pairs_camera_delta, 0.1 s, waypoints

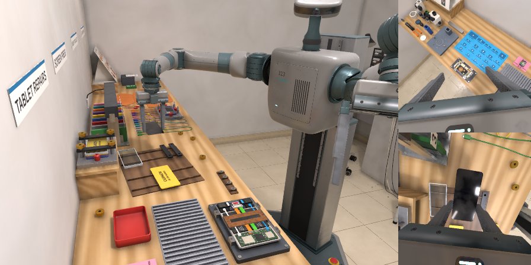R -202 -22 1301, -1 92 38, 93 -13 34, 72. L 292 87 464, -20 98 -6, -91 -16 37, 128. Base. Camera 1361, 1 -92 -39

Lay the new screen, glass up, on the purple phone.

R: position x=+0 y=-46 z=+111 rotation rx=+0.7 ry=-2.0 rz=-1.5 grip=-3 | L: position x=+0 y=+1 z=-1 rotation rx=-0.1 ry=+0.0 rz=-0.1 | base forward=+0 left=+0 turn_left=+0.0
